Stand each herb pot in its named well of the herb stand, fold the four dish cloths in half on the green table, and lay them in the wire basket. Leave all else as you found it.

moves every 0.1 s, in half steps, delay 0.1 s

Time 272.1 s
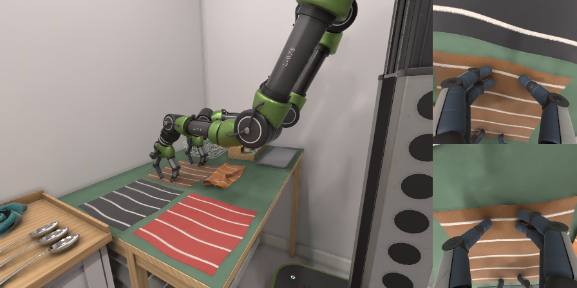C514 R472581485501600500584499445041t500469645i512529646m488525646e571523459 L445581443500600500410501544043t500533645i512470647m488476646e527521380

Ri500495500m500496500 Li500499500m500504500
Rm500496500 Lm500504500
Ri500495500m500496500 Lm500504500
Rm500496500 Lm500505500
Ri500499500m500496500
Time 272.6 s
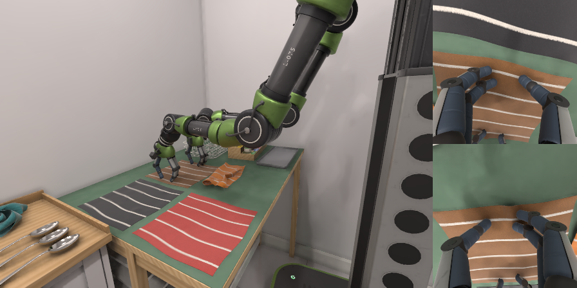C514 R472581485501600500584499445039t500468645i512528647m488519646e571523459 L445581443500600500410501544041t500533645i512470646m488480647e527521380

Rm500496501 Lm500505500
Rm500496501 Lt500495500i500503500m500504499
Rm500495500 Lt500487497i500510498m500510496
Rm500494500 Lt500479494i500516496m500516494
Rt500503500i500497500m500496499 Lt500478493i500516496m500516494
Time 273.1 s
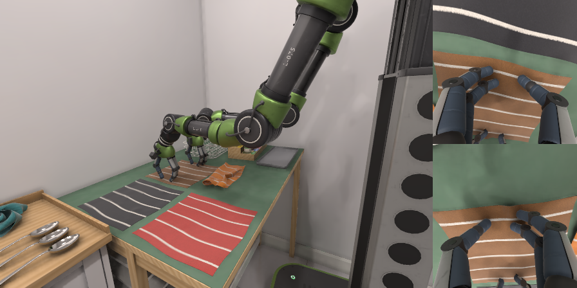C514 R472581485501600500584499445037t500468645i512528647m488516647e571523459 L445581443501600500410501544031t500528644i512474646m488486645e527521380

Rt500512497i500491498m500490496 Lt500484495i500514496m500512496
Rt500520494i500484495m500484493 Lt500490498i500512498m500509498
R502506499500500500500t500522493i500482495m500483493 Lt500494499i500509498m500507499
Rt500516495i500484496m500488496 Lt500493499i500508499m500508499
R503500501t500510497i500489497m500491498 Lt500492497i500508498m500509497
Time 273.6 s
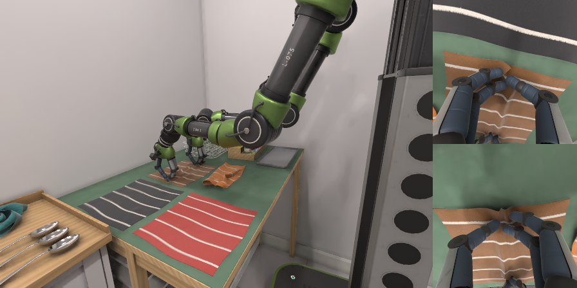C514 R472582485501600499584499445003t500487640i512514643m488500641e571523459 L445582443501600499410501544000t500510640i512489643m488498642e527522380

Rt500507499i500492498m500493499 Lt500491497i500508498m500510497
Rt500507498i500493499m500492498 Lt500490496i500508498m500510496
Rt500508498i500494499m500492497 Lm500511496
Ri500494499m500491497 Lt500488495i500509497m500511495
Rt500509497i500493498
Rt500510496m500490496 Lm500511495
Ri500493498
Rt500511495i500492497m500490495
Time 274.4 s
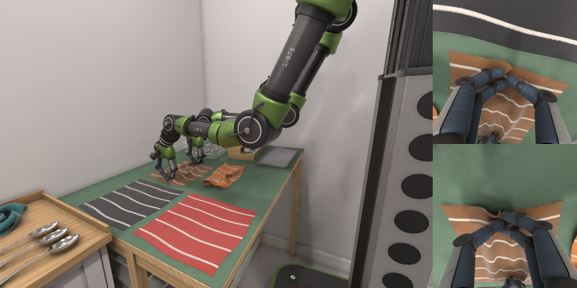C514 R472582485501600500584499445000t500490641i512505643m488495643e571523459 L446582443501600499410501544000t500511642i512491644m488499644e527522380

hold
Rm500490495 Li500509497
Lm500512494
hold
Lt500487494i500509496
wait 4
R502494499t500509497i500495498m500494497 L502494499t500490496i500506497m500508496
R502488499t500496501i500507501m500511501 L502488499t500502501i500495501m500493501
R502484499t500482504i500521503m500526503 L499484498t500517503i500482502m500481502
R502484499t500478504i500523503m500531503 L497484499t500522503i500477502m500474502
R502486499t500480503i500521502 L498488501t500520503i500481502
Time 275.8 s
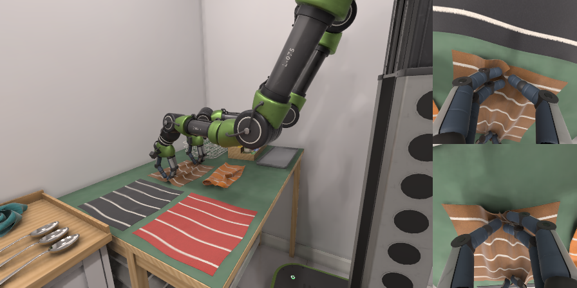C514 R472580485501600500584499445014t500482644i512516645m488509645e572523459 L445580443501600499410501544016t500518644i512482645m488490645e527522380

R502488499t500490501m500518501 L498490501t500510501m500483501
R500492500t500494500m500513500 L498490501
R500492500m500507500 L497490502i500499500
R500492500t500499500 L497492502
Rm500499500
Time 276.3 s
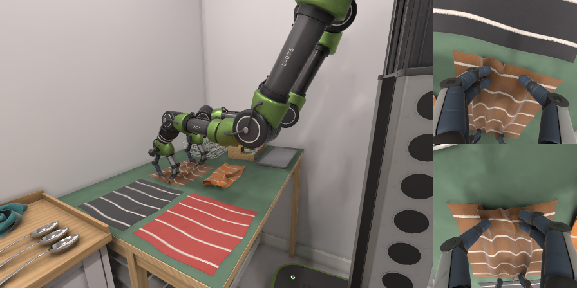C514 R472578485501600500584499445049t500466645i512532646m488533647e571523459 L444578443501600499410501544048t500533645i512468647m488469647e527521381

Rm500499500 L498498501
L498498501
L497498502
L497498502
L497498502
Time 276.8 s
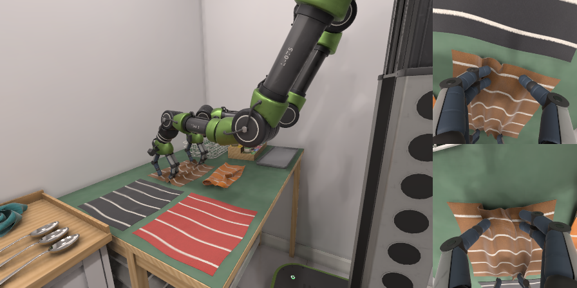C514 R472578485501600500584499445049t500466645i512532646m488532647e571523459 L444578444501600499410501544048t500533645i512468647m488468647e526521381

hold
hold
hold
R502502499t500504500i500496500m500496500 L506500499m500501500
R502504499t500505500m500495500 L511502498t500496499i500503499m500504499
R503508498t500505500i500496500m500495500 L512506497t500498500i500502500m500502500
